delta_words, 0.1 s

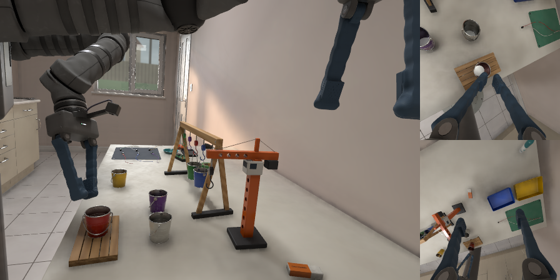R 171 -6 276, 0 100 0, 7 0 -100, 124. L -237 211 459, 34 87 -37, -26 -29 -92, 13. Camera 1114, 1 18 98, 100 -8 0

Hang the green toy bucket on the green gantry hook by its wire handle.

R right 0 L right 5 up 27 away 19 tipnear 1 ccw 5 tipright 1
